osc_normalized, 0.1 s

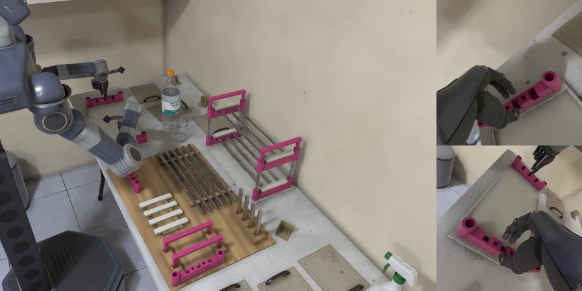R 420 126 808, 0 2 -100, 13 99 2, 26, tips 15 27 124, 24 68 125, 6 68 125, -10 41 58, -22 41 51. L 480 522 809, 1 1 -100, -16 -99 -1, 26, tips 15 -26 124, 23 -67 125, 6 -67 125, -10 -42 58, -22 -41 52. Base. Camera -92 -1253 1868, 48 63 -61, 82 -57 6

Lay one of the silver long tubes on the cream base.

[-0.086, -0.046, 0.085, 0.000, 0.000, 0.000, 0.43, 0.000, 0.000, 0.000, 0.000, 0.000, 0.000, 0.000, 0.000, 0.000, 0.000, -0.001, 0.012, 0.000, 0.000, 0.000, 0.022, -0.087, 0.100, -0.012, 0.000, -0.070, 0.44, 0.000, 0.000, 0.000, 0.000, 0.000, 0.000, 0.000, 0.000, 0.000, 0.000, 0.000, 0.000, -0.001, 0.003, 0.008, 0.000, 0.000, 0.000]
